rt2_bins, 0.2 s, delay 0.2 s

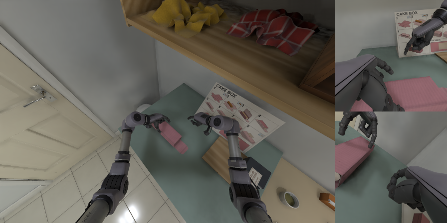R 570 -195 92, 4 4 -100, 81 59 5, 0, tips 32 78 94, 26 110 121, 5 40 64, -11 37 59, -27 36 55. L 555 23 99, -24 -46 -86, -83 56 -6, 54, tips 14 0 124, 25 -93 126, 5 -45 63, -12 -43 56, -28 -40 51. Base. Head 0 57. Camera 230 0 786, 54 0 -84, 0 -100 0

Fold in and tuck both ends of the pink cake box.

0 128 128 128 128 128 128 255 128 128 128 128 128 128 128 128 128 128 128 128 128 128 128 131 162 126 149 114 128 87 128 131 128 129 124 128 128 128 131 128 129 130 128 128 130 128 128 128 128 128
